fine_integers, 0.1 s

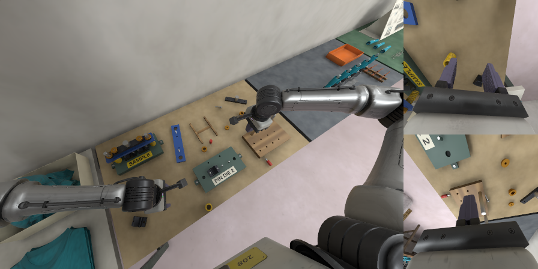R 400 -340 195, 0 0 -100, 100 0 0, 0. L 302 92 140, -3 -13 -99, -97 24 -1, 54. Base. Head -24 62. Camera 218 -26 701, 42 -19 -89, -41 -91 0
39998,-34040,19520,-22166,-22223,-57,0,30166,9233,14009,18675,-23922,1337,5371,0,0,0,-4213,10902

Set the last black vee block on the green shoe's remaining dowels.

39988,-34053,19499,-22170,-22225,-34,0,29484,14518,13203,17413,-24422,1499,5371,-1,-5,-1,-4211,10902
